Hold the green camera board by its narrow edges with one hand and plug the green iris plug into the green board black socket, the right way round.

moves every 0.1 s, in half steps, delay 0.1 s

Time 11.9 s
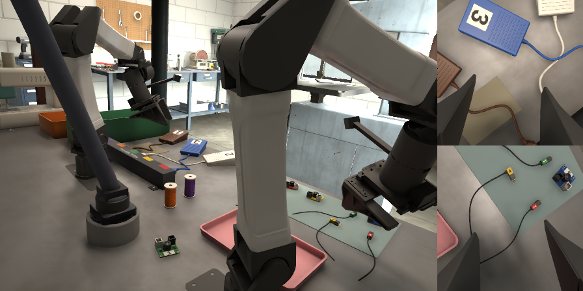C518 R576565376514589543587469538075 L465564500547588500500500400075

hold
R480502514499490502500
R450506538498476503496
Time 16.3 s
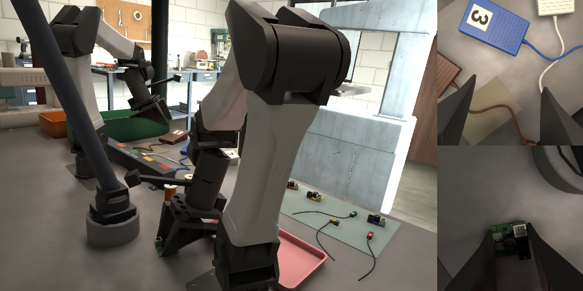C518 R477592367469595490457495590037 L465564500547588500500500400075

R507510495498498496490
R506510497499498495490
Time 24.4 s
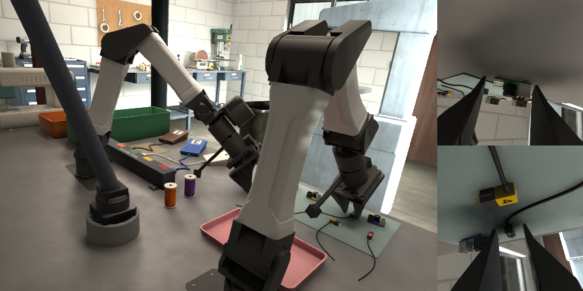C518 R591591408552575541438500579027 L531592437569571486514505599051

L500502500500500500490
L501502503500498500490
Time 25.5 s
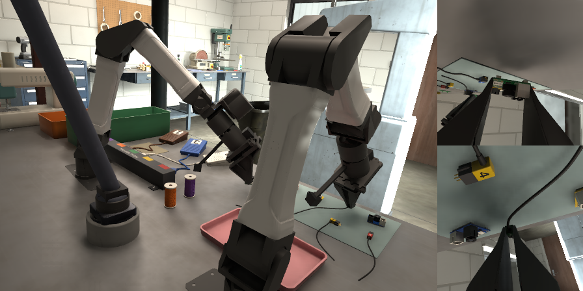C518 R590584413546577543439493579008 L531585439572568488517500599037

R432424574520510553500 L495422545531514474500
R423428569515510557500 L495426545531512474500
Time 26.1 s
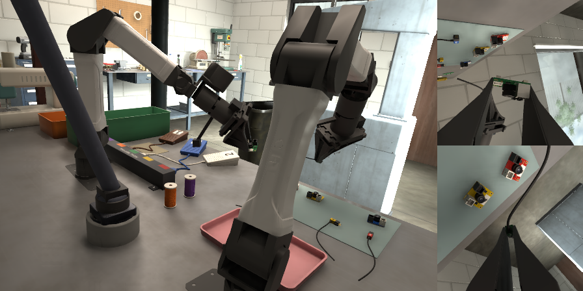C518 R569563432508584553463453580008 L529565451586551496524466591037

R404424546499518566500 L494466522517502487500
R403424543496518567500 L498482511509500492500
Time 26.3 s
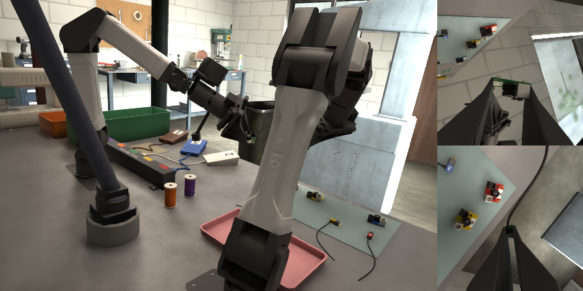C518 R561556436494584554478446581008 L528561454588547499524458588037

R400428541491518568500 L500492504
R401436540486518568500
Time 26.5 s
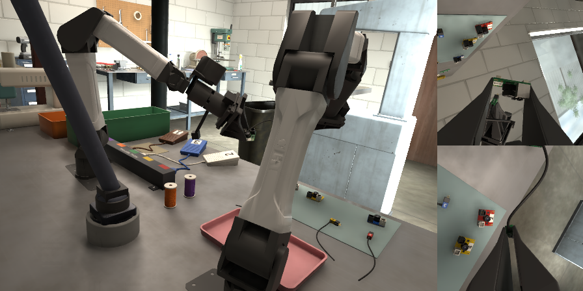C518 R552549441479582554494444583008 L528560454589546500523456587037

R408456539482516559500
R420478535483512546500
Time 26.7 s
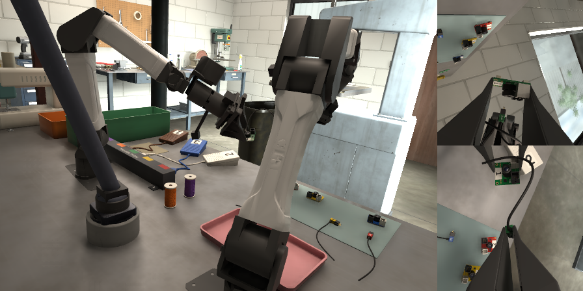C518 R543543445465578552511448585008 L527560454589546500523456587037

R450494522489506526500
R476498509
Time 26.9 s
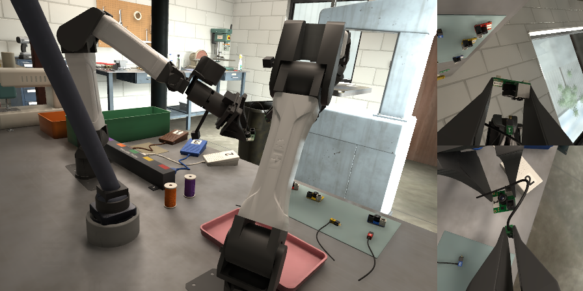C518 R536542448457576550520454587008 L527560454589546500523456587037

hold
hold
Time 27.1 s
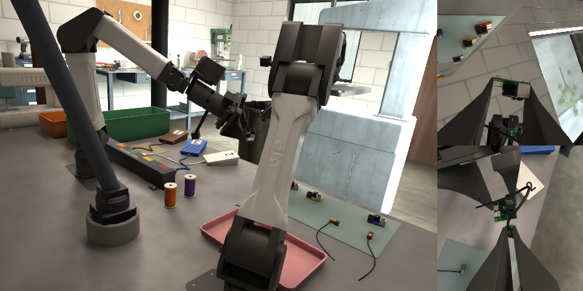C518 R535542448456575549521455587008 L527560454589546500523456587037

R488506505503498506500
R477512508508498509500
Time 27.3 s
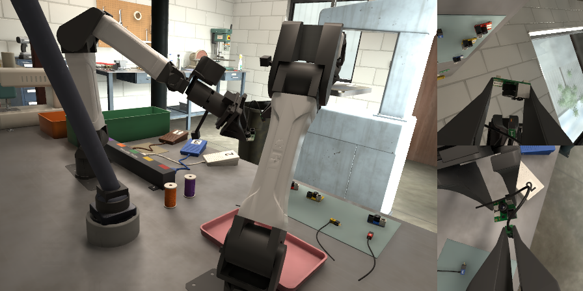C518 R535542448456575549521455587008 L527560454589546500523456587037

R472514509513498510500
R470510508514498508500
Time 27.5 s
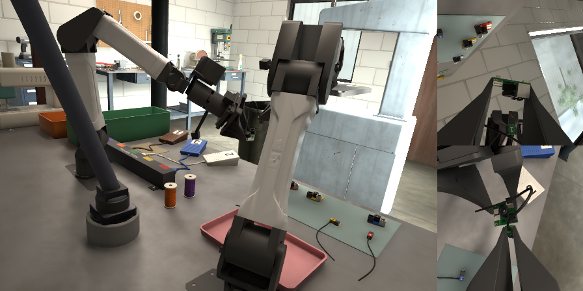C518 R532544449453572551522454586008 L527560454589546500523456587037

R473510510512496507500
R476510509510498506500
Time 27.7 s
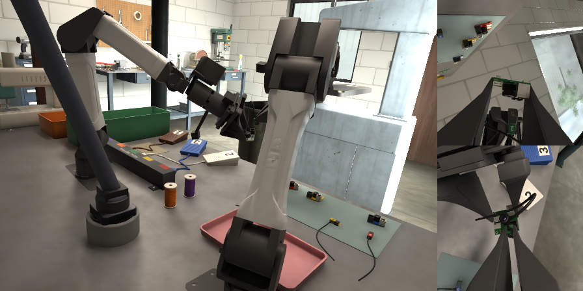C518 R530545450451569553522451584008 L527560454589546500523456587037

R482510508
R487508506
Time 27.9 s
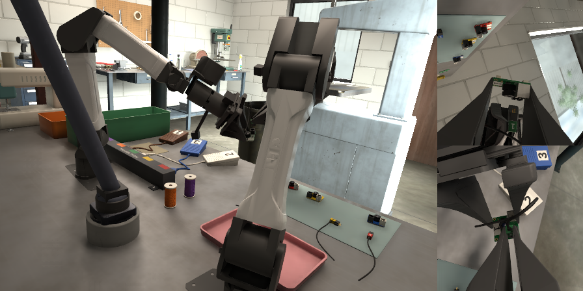C518 R528546451450567555522449583008 L527560454589546500523456587037

hold
R496498502
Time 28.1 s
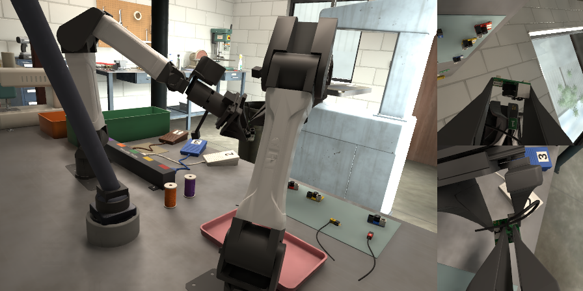C518 R527547451450567555522448583008 L527560454589546500523456587037

hold
R497496501502500501500
hold
R499498502
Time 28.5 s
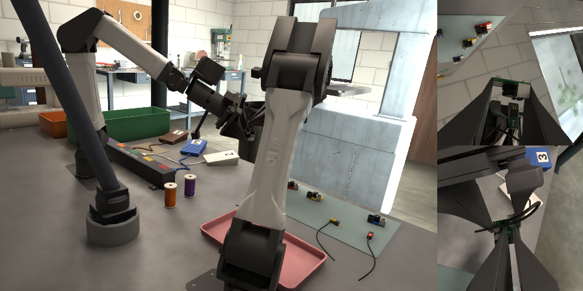C518 R527547452450566555522448583008 L527560454589546500523456587037

R498498503501498498500
R498500508499498497500
R499504509
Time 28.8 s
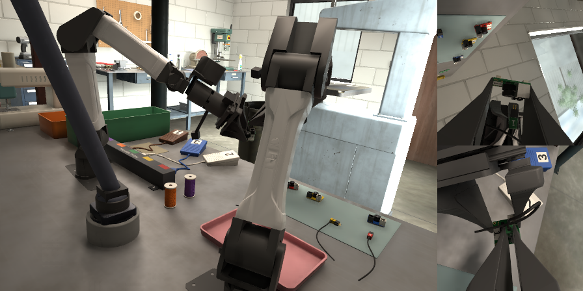C518 R527547452450566555522448582008 L527560454589546500523456587037

R501508505
R502510504
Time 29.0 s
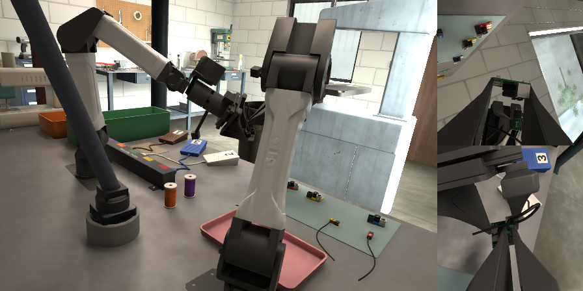C518 R527547453450567555521448583008 L527560454589546500523456587037

R504512505
R506514506
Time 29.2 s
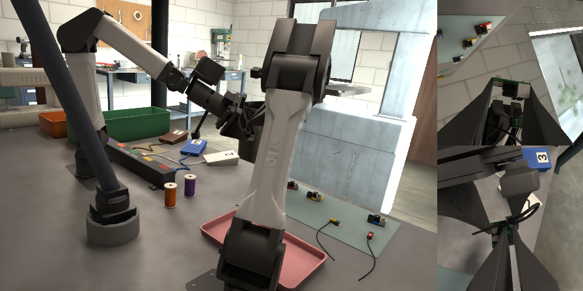C518 R527548453450567555521448583008 L527560454589546500523456587037

R506512506
R506514506499500497500 L504488500500502496500
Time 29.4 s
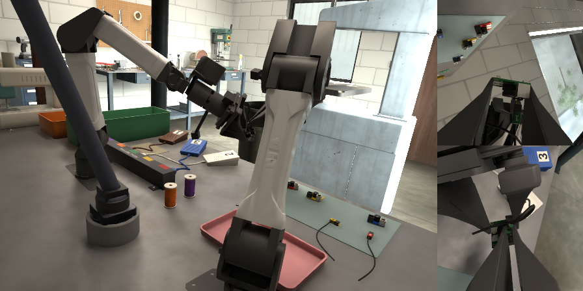C518 R527549453450567555521448583008 L527560454589546500523456587037

R507514504 L507482500501502494500
R507510504500502496500 L508482498
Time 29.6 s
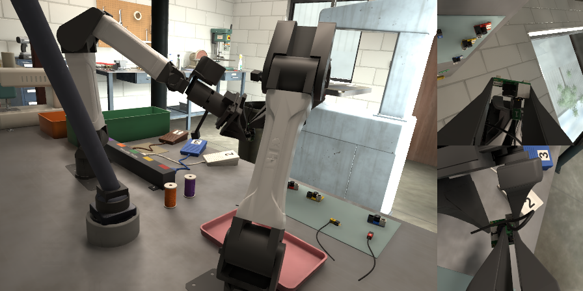C518 R528550453450567554521449583008 L527560455589545500522456587037

R505510503
hold
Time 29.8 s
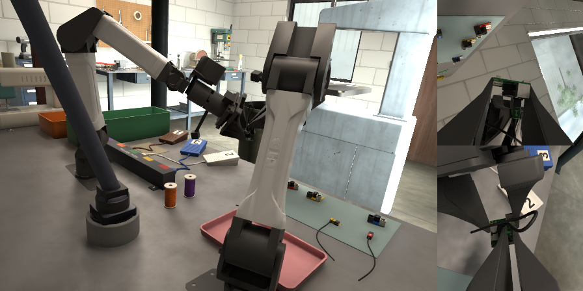C518 R528550454450567555521448583008 L527560454589546500523456587037

hold
R508506502 L510484499
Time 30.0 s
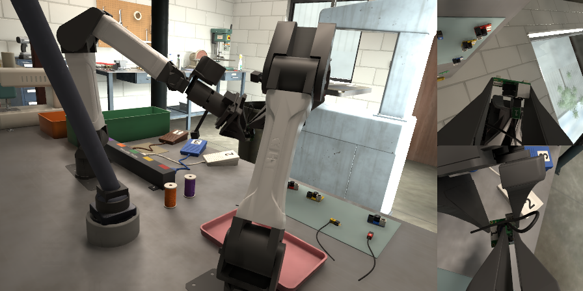C518 R528550454449567555521448583008 L527560454589546500523456587037

R511504502499502497500 L509486501
R512504500
R512506500 L508486498
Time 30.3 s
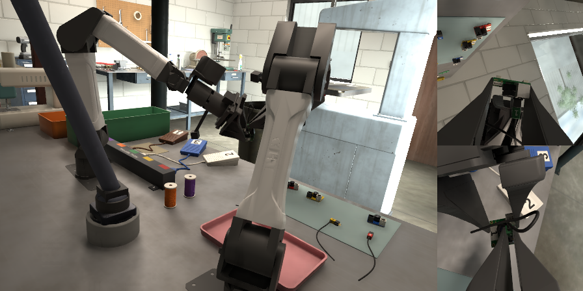C518 R528550454449567555521448583008 L527560455589546500523456587037

R515512502497502494500 L509480496502502492500
R517518503 L511472497502504489500
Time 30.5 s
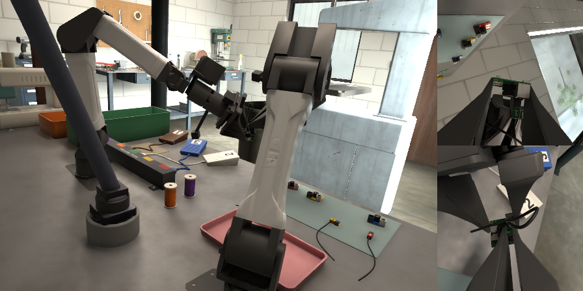C518 R528550453449566555522448583008 L528560455589545500523456587037

R517518503498504492500 L511472497
R515518502
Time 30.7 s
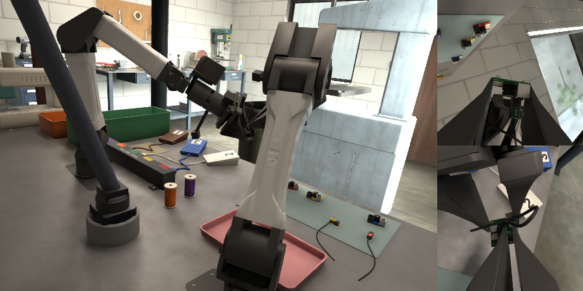C518 R529550453449566555521448583008 L528559454589545500523456587037

R515518502496506491500 L513474498502502489500
L513474498
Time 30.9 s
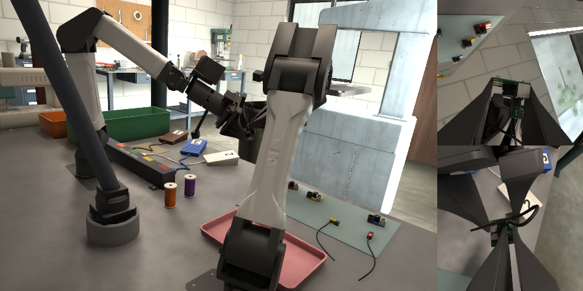C518 R528550453448566555521448583008 L527559454589545499523456587037

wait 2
R515510502496504491500 L509482501502502492500
R513504501498504492500 L506490501501500494500
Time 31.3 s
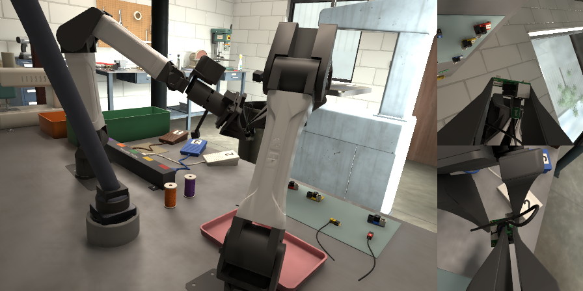C518 R528550453448566555521448583008 L527559454589545499523456587037

R513504501 L506490501500500496500
R513506501498504492500 L506488501
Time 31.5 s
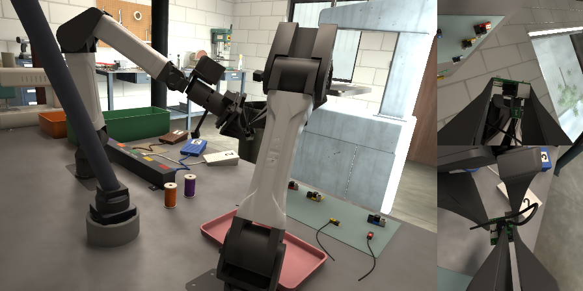C518 R529549453449566555521448583008 L527559454589545499523456587037

R516512500497506489500 L508480498501502491500
R518518501495506488500 L509476496502502489500
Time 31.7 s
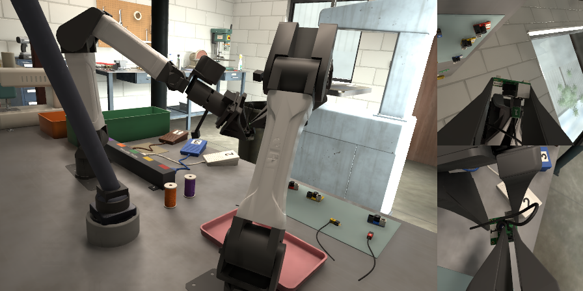C518 R529549453449566555521448582008 L528559455589545500523456587037

R518518501 L511476497
hold
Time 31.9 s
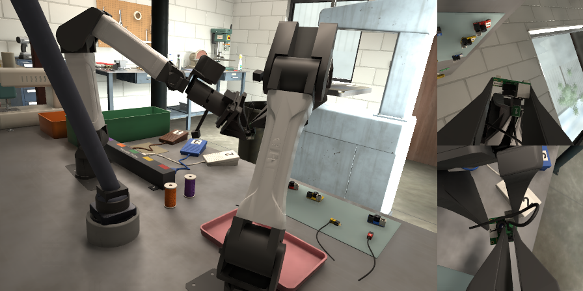C518 R529549453450567555521447582008 L528559454590544499523456587037

hold
hold
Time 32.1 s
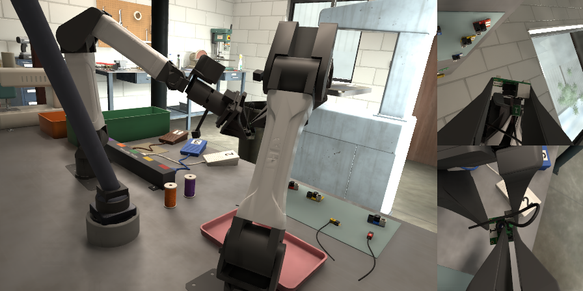C518 R529550453450567555521447582008 L528558454590544499523456587037

R523530504492508486500 L515464497502502485500
R529544505489510482500 L520446493500504479500
R535556507487514479500 L527430490502506473500
R542566508484516475500 L533416487503508467500
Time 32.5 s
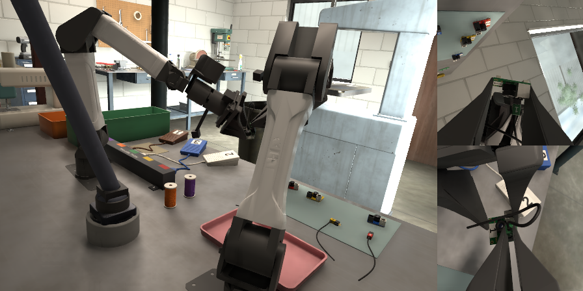C518 R529550453450567555521448583008 L528558454590544499523456587037

R549574507482518471500 L539402485502508460500
R554578506481518468500 L544388484503510455500
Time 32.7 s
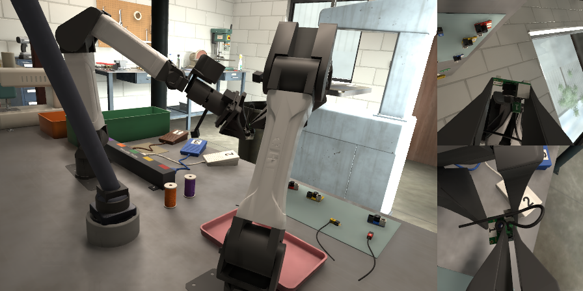C518 R529551454450567555522448583008 L527558454590545498523456587037

R556578507 L546386485
hold
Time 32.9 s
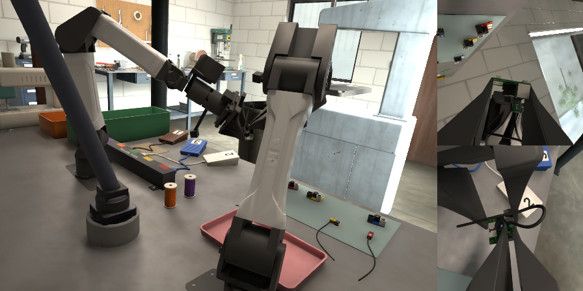C518 R529552454450567555522449583008 L527558453589545498524457587037

R558574508482518464500
L551384483
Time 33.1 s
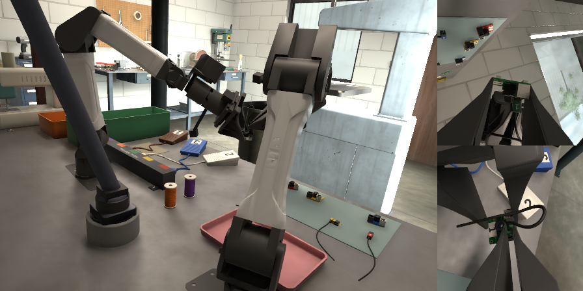C518 R529552454449566554523449583008 L527558453589546498524457587037

R560572507
hold
R559570506
R549562507482512467500 L551392483503512451500
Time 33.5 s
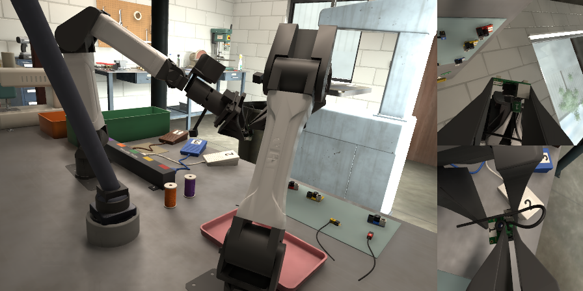C518 R529552454448566554522449583008 L526558453588547499524457587037

R540556507484506472500 L551396483502512453500
R540558507 L554390483503512451500
